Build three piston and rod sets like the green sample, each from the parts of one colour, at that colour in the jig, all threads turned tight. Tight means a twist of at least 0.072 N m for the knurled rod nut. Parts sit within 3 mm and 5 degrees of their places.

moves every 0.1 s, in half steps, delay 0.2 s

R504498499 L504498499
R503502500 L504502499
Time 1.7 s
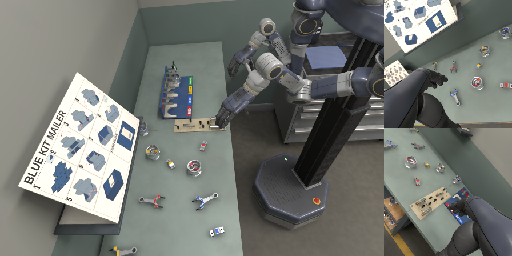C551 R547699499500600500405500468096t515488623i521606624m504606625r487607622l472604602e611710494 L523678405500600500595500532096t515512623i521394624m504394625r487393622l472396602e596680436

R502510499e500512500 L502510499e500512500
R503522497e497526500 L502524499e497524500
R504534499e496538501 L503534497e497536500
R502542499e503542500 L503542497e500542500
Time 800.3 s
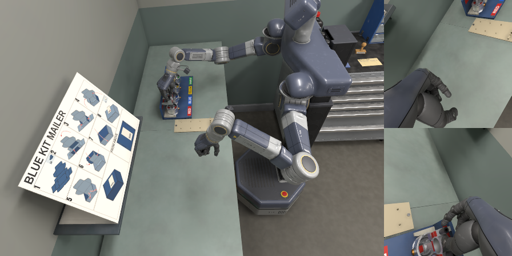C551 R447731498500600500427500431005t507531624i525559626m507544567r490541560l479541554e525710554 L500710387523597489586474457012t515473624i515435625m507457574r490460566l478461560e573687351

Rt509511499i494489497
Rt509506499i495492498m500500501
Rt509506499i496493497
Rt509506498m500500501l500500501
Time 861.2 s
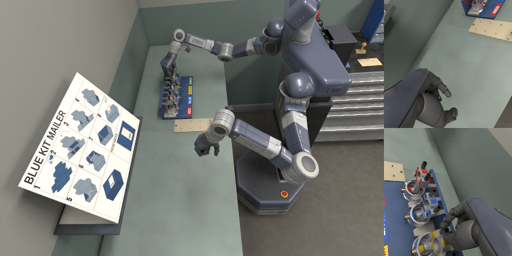C551 R448731545500600500427500431000t507537624i523553625m506545569r490541561l479540555e534714567 L500710387523597489586474457012t515473624i515435625m507457574r490460566l478461560e573687351

Rt512510496i497490496l500500501
hold
hold
Rt509498500i498502500
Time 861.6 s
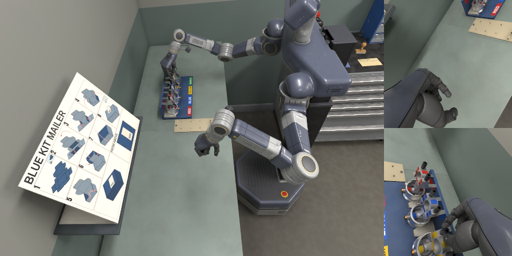C551 R448731545500600500428500431000t507536623i519554625m506545570r490541562l479540556e534714567 L500710387523597489586474457012t515473624i515435625m507457574r490460566l478461560e573687351

Rt508495500i498505500
Rt506494501i498506500
Rt500496500i501504500
Rt493499500i506501500
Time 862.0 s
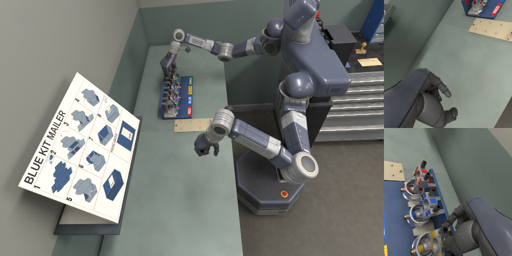C551 R448732545500600500427501431004t513533623i516558626m506545570r490541562l478540556e534714567 L500710387524597489586474457012t515473624i515435625m507457574r490460566l478461560e573687351

Rt489503500i511497500
Rt489506500i510494500
Rt495507500i505493499
Rt503509499i499491498
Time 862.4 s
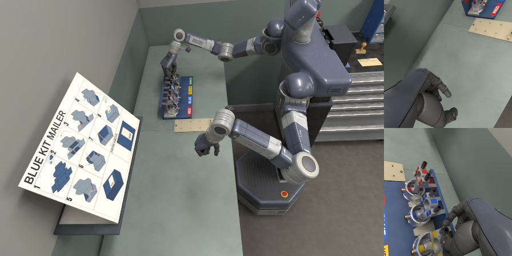C551 R448731545500600501427501431008t509530624i522560626m506545570r490541562l478540556e534714567 L500710387523597489586474457012t515473624i515435625m507457574r490460566l478461560e573687351

Rt509512499i495488497
Rt510511498i495488496
Rt510506499i496492497
Ri496493497
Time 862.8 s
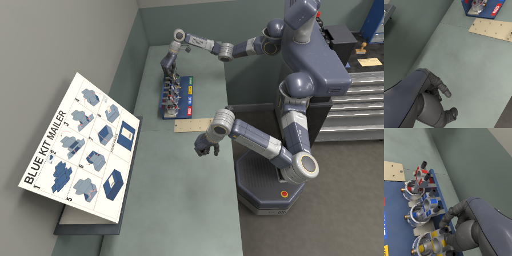C551 R448731545500600501427501431000t506537623i526552625m506545570r490541562l478540556e534714567 L500710387523597489586474457012t515473624i515435625m507457574r490460566l478461560e573687351

Rt509507498
Rt510508498i496492497
Ri496492496
Rt510509497
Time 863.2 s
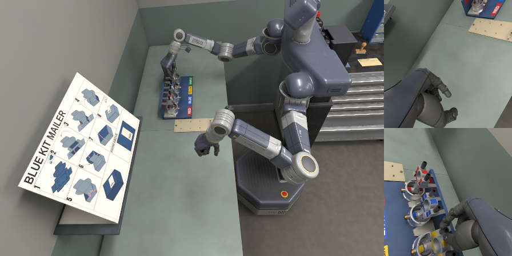C551 R448731545500600500427500431000t507537624i524552625m506545570r490541562l478540556e534714567 L500710387523597489586474457012t515473624i515435625m507457574r490460566l478461560e573687351

Rt511509497
Ri498491496
hold
Rt507507498i499494497
Rt505498500i501502499
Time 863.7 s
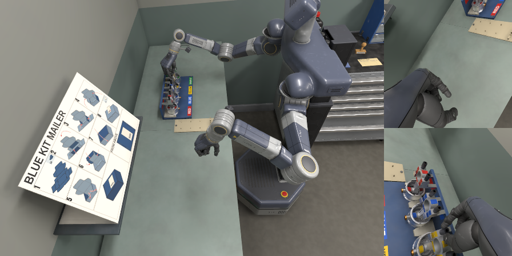C551 R448731545500600500428500431000t507536623i520554625m506545570r490541562l478540556e534714567 L500710387523597489586474457012t515473624i515435625m507457574r490460566l478461560e573687351

Rt503494500i501506500
Rt504494501
Rt503496501i499504501
Rt504498500i497502500
Rt504499500i496501500
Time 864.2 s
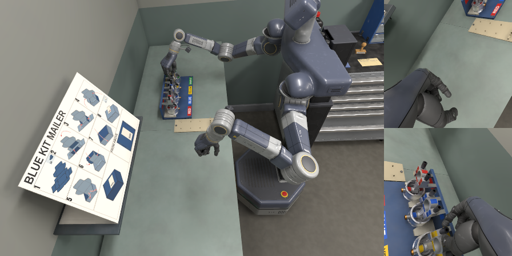C551 R448731545500600501427501431006t510531623i521559625m506545570r490541562l478540556e534714567 L500710387523597489586474457012t515473624i515435625m507457574r490460566l478461560e573687351

Rt499500500i501500500
Rt500500501i500501500m500499502r500500502l500500501
Rt501501501i498502500m500499504r500499503l500500502
Ri497502500m500499504r500499503
R502486506t502499500i497503500m500499503r500500502
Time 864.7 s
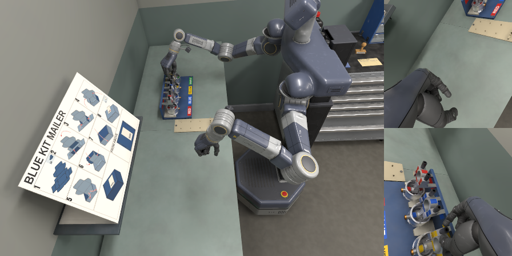C551 R448731545500600501427501431009t513529624i519561625m506545570r490541562l478540556e534714567 L500710387523597489586474457012t515473624i515435625m507457574r490460566l478461560e573687351

R502464511r500500502l500499501
R504462531498502501500i499501500
R504486560498504501500
R506512561l501499501
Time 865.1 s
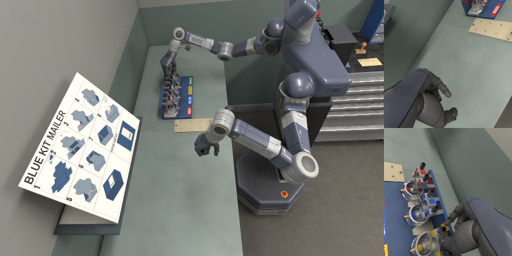C551 R448728546500600501427500431010t515529625i515564625m506544574r490540565l478540558e533712567 L500710387523597489586474457012t515473624i515435625m507457574r490460566l478461560e573687351

R505532533
R502532509
R502516499
hold
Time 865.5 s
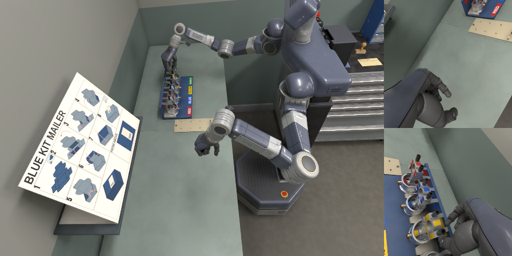C551 R449729556500600500426500433010t515529624i515565625m507543575r490540566l479539560e535711570 L500710387523597489586474457012t515473624i515435625m507457574r490460566l478461560e573687351

hold
hold
Rt500505500i501495500
hold
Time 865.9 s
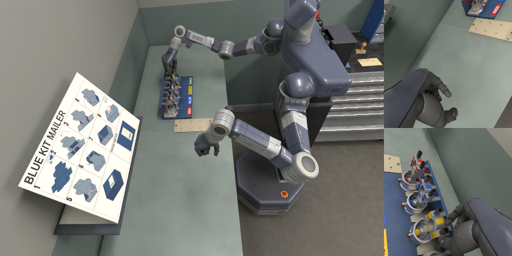C551 R449731556500600500426500433010t515529624i515565625m507543575r490540567l479539560e535712570 L500710387523597489586474457012t515473624i515435625m507457574r490460566l478461560e573687351

Rt500505500i501495500
Rt500505500i500495500
Rt499500500i500495500
Rt500502499i500499499
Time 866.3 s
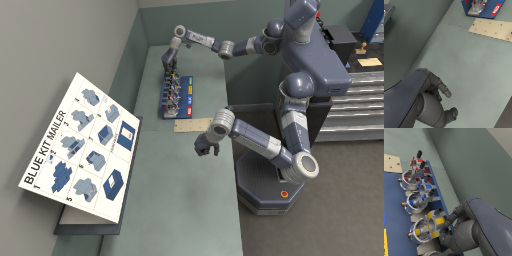C551 R449731556500600500426500433004t515533625i516560626m507543575r490540567l479539560e535712570 L500710387523597489586474457012t515473624i515435625m507457574r490460566l478461560e573687351

Rt501506498i501495498m500500499r500500499l500500499
Rt501511497i501491497m500500497r500500497l500500497
Rt501512496i502489496l501500497
Rm500500497r500500497l501501497
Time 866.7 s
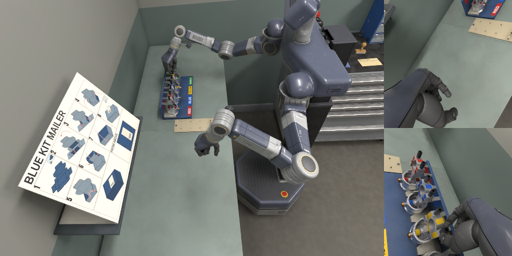C551 R449732556500600500426500433002t515534624i516558625m507544574r490540566l479539559e535712570 L500710387523597489586474457012t515473624i515435625m507457574r490460566l478461560e573687351

Rt501512496i502489496m500500497r500500497l501501497
Rm500500497r500500497
Rm500500497r500500497l500500498
Rm500500497r500500497l500500498
hold
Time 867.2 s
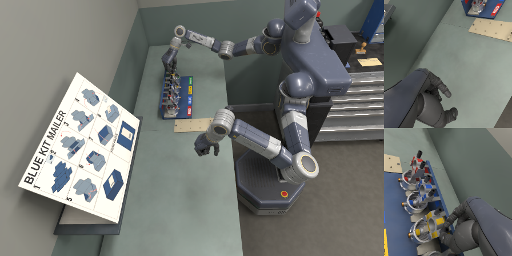C551 R449732556500600500426500433001t515535624i516558625m507544570r490540562l479540555e535713570 L500710387523597489586474457012t515473624i515435625m507457574r490460566l478461560e573687351

Rm500500497r500501497l500501498
hold
Rm500500497
hold
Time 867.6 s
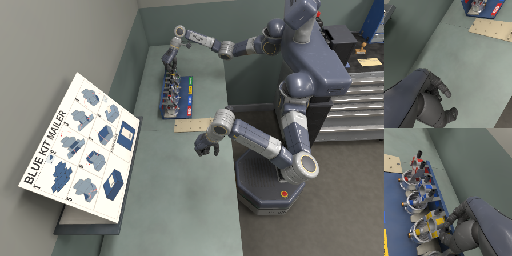C551 R449732556500600500426500433001t515535624i516558625m507544566r490540558l479540552e535713570 L500710387523597489586474457012t515473624i515435625m507457574r490460566l478461560e573687351

Rm500501498r499501499l500501499
hold
hold
Rr500502499
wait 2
Rt501506498i501495498m500500501r500499501l500500501
Rt500496500i500504500m500500502r500498502l500499502
Rt498495500i501505500m500500503r500498503
Rt495497500i505503500m500500503r500499503l501499502
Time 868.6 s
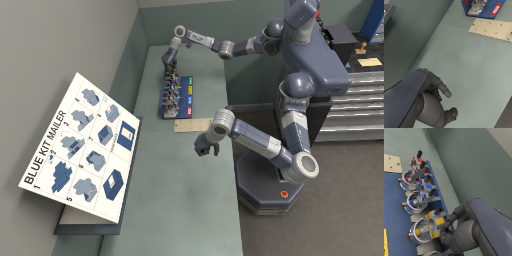C551 R449732556500600500426500433002t515534624i516558625m507545563r490542556l478542551e535713570 L500710387523597489586474457012t515473624i515435625m507457574r490460566l478461560e573687351

Rt491501500i509499500l501500502
Rt490505500i510495500m500500502r500500502
Rt493507500i506494500
Rt500508500i501492499m500500502r500500501l500500501
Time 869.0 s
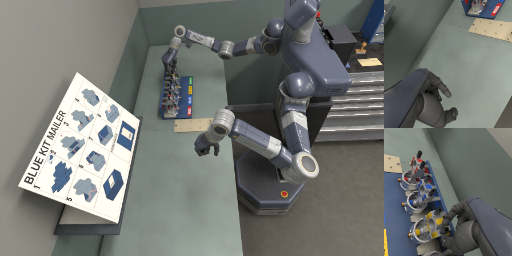C551 R449731556500600500426500433006t509532624i523561625m507545567r490541560l479541554e535712570 L500710387523597489586474457012t515473624i515435625m507457574r490460566l478461560e573687351

Rt507511499i496489498r500500501
Rt510512498i494488496
Rt510507499i495492497r500500501
Ri496493497
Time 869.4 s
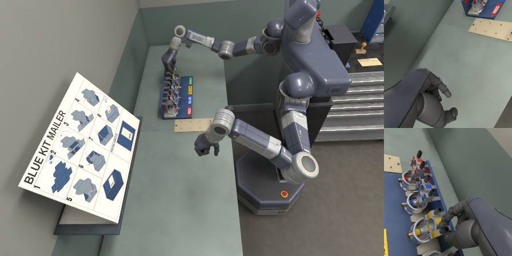C551 R449731556500600500426500433000t506539624i526553625m507545569r490541561l478541555e535712570 L500710387523597489586474457012t515473624i515435625m507457574r490460566l478461560e573687351

Rt511507498l501500501
Rt511508497i497493496m500500501
Rt511509497i496492496
Rt512510496
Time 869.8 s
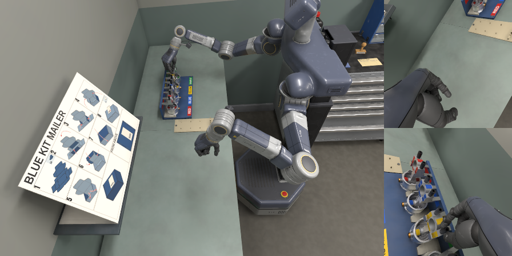C551 R449731556500600500426500432000t507538624i523553625m507545569r490541562l479541555e535712570 L500710387523597489586474457012t515473624i515435625m507457574r490460566l478461560e573687351

Ri496491496
hold
hold
Rt508499500i499503500r500500501
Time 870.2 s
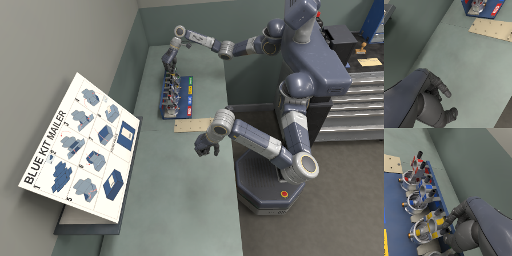C551 R449732556500600500426500432000t507536624i518555625m507545570r490541562l479541556e535712570 L500710387523597489586474457012t515473624i515435625m507457574r490460566l478461560e573687351

Rt506495500i499506500
Ri499506500
R504498499t500497500i503504500
Rt493500500i508500500
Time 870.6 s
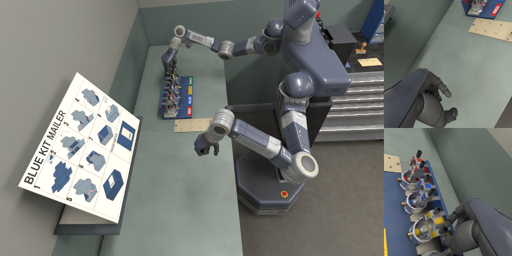C551 R449731557500600500426500433005t514532624i516560625m507545570r490541563l479541556e535712570 L500710387523597489586474457012t515473624i515435625m507457574r490460566l478461560e573687351

Rt489504500i511496500
Rt489506500i509494500
Rt496507500i503493500
Rt504510499i497491498
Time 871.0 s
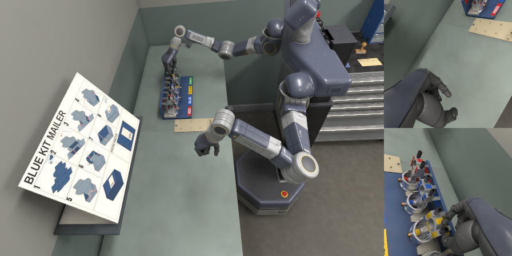C551 R449731556500600500426500433005t507533624i525560625m507545570r490541563l479541556e535712570 L500710387523597489586474457012t515473624i515435625m507457574r490460566l478461560e573687351

Rt510512498i494488496
Rt511507499i495491497
Ri497493498
Rt510507499
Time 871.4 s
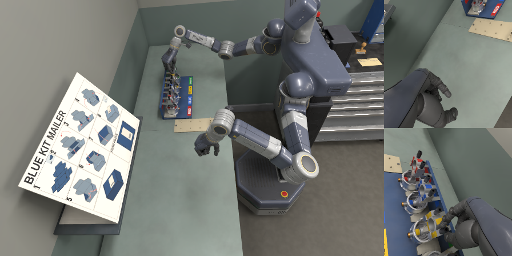C551 R449731556500600500426500433000t506539624i524553625m507545570r490541563l479541556e535712570 L500710387523597489586474457012t515473624i515435625m507457574r490460566l478461560e573687351

Rt510507498i497492497
Ri497492496
Rt510508497
Ri497491496
Rt511509497
hold
